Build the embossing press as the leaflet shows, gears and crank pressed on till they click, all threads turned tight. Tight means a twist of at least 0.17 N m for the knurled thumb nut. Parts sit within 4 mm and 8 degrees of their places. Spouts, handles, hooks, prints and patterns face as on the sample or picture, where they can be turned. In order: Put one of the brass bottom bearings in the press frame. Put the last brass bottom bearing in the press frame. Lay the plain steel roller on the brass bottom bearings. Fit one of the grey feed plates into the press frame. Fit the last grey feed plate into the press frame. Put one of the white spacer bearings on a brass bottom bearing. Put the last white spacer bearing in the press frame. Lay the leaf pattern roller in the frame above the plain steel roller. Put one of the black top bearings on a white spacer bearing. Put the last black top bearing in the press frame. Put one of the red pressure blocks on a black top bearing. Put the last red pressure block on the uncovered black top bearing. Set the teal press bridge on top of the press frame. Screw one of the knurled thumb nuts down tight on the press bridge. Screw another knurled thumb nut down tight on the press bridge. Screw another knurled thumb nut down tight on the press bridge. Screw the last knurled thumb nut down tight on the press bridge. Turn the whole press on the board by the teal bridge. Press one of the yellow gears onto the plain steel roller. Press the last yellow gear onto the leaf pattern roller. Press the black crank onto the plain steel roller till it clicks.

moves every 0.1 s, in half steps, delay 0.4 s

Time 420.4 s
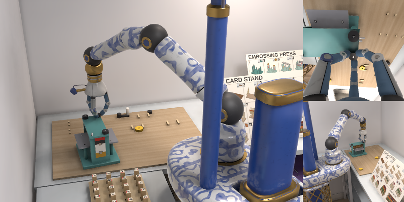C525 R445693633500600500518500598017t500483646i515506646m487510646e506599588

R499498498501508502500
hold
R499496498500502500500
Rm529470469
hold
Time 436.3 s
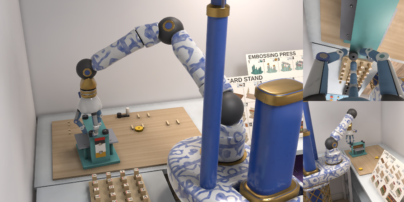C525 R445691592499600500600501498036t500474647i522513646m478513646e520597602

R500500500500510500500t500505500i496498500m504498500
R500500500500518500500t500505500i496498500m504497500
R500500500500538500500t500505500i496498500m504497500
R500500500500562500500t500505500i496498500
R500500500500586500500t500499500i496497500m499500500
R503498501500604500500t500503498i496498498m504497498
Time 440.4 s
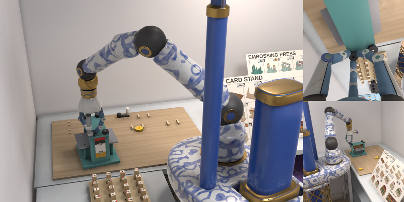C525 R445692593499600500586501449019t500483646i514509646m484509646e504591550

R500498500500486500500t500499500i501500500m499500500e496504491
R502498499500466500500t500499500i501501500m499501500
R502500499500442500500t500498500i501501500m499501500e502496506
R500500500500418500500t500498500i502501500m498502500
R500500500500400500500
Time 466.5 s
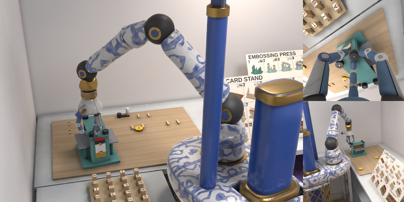C525 R445692592499600500424499565029t500477646i519511646m480511646e511586569

R500500500499390498500
R500500500499390498500
R501500502500390500500
R502500499500390500500
R500498500500390500500
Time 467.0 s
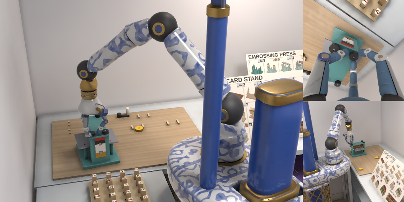C525 R445692592499600500406499465029t500477646i519511646m480511646e513586577

R500498500500388500500
R500500500499388498500
R500500500499390498500
R500500500500390500500
R503500501500392500500
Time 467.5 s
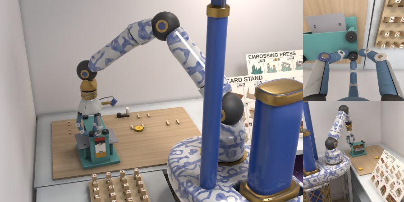C525 R445692592499600500484500401029t500477646i519511646m480511646e516588585

R500500500500404500500e506510520
R498500501500422500500
R500498500500454500500
hold
hold
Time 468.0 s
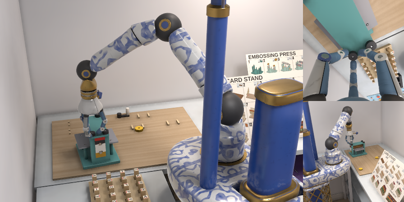C525 R445692592500600500578500437029t500477646i519511646m480511646e518591593

hold
R500500500500502500500t500504500i496497500m504498500
R500500500500504500500
R500500500500510500500t500504500
R500500500500518500500t500499500i496498500m504498500
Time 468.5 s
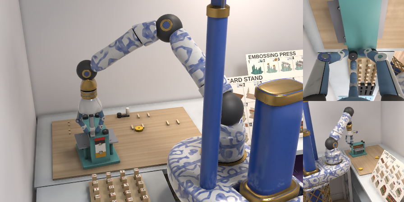C525 R445692592499600500595500470029t500477646i519511646m480511646e518593596

R502500499500538500500t500502499i497499499m502499499
R502500499500560500500t500507497i491495496m508495496
R500500500500584500500t500512495i486493492m513491492
R500500500500602500500t500514494i484492491m515490491
R500498500500610500500
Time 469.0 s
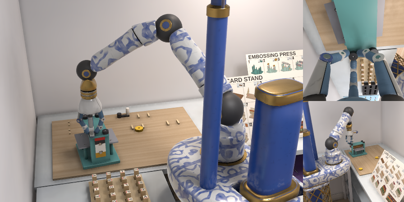C525 R445692592500600500591500459022t500480647i516509647m484510647e518592595

R501498502500612500500m514490492
R501498502501612502500
R501498502501612502500t500512495
R502498499500612500500
R500498500500612500500
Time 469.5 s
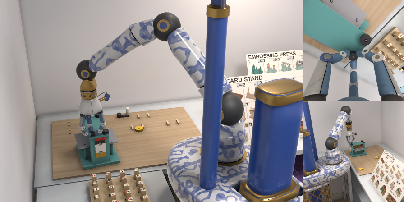C525 R445693592500600499526499403019t500482646i514508646m485509646e516590589

R501498502500612500500
R503498501500612500500
R503500501500612500500
R503500501500610500500
R503498501500610500500
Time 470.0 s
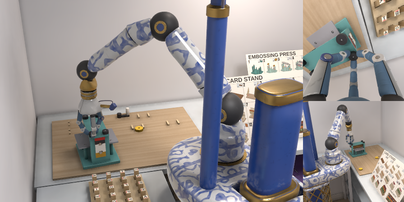C525 R445693592499600500428499431019t500482646i514509646m485509646e514587581

R503498501500612500500
R503500501500612500500
R503500501500612500500e486500466
R503498501500612500500
R502498499500610500500t500511495i484491491m513488492
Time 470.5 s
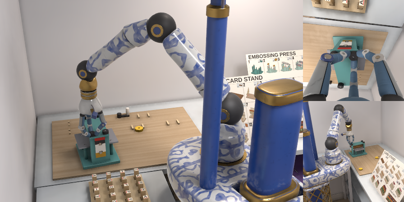C525 R445693592499600500404499529019t500483646i515509646m485510646e512586574

R503500501500612500500
R503500501500612500500
R502500499500612500500
R502500499500610500500
R502498499502598499500
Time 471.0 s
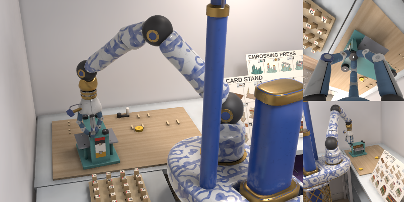C525 R445693593499600500479500598019t500482646i515509646m485509646e509586565

R502500499502578499500
R502500499500546500500
hold
hold
R502498499500538500500t500515492i481489488m517487488
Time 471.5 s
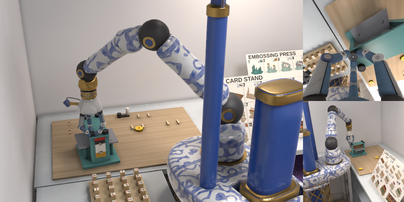C525 R445693593499600500570500571019t500482646i515508646m485509646e506588558

R502498499500572500500t500524486i471483478m528482478
R502500499500554500500t500528481i466480471m533479471
Rt500528481
R502498499t500528482m532479472
Ri466481471
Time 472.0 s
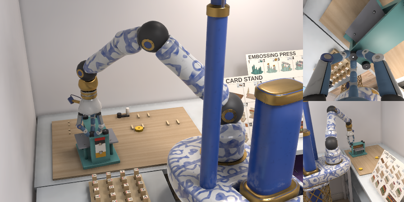C525 R445693593499600500590501545018t500482646i514508646m485509646e505589556

hold
R502498499500500500500
hold
R502498499500510500500
R502498499500546500500
R502498499500566500500
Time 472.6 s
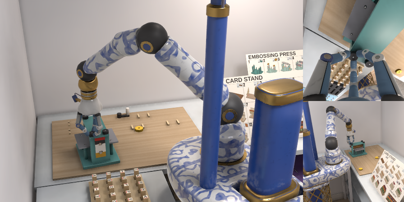C525 R445693593499600500596501529017t500483645i514508646m486509645e505589554

R502498499500544500500
hold
hold
R502498499500540500500
R502498499500572500500
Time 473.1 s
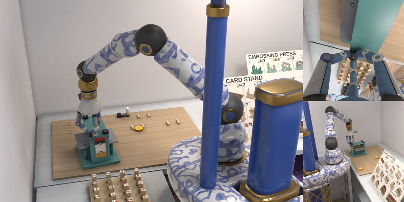C525 R445693593499600500600501497017t500483645i514508645m486509645e504590552

R502496499500552500500
R500498500500520500500
hold
hold
R502498499500494500500t500522488i472486480m525482481
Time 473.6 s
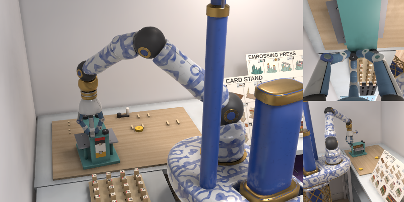C525 R445693593499600500593501463017t500483645i515507645m486509645e503591550

R502496499500486500500t500508497i489495495m509493495
R500498500500470500500t500499500i501500500m500501500
R500498500500450500500i501500500m500501500
R500498500500426500500t500499499i502500499m500502499
R500500500500410500500t500499499i501499499m500501499
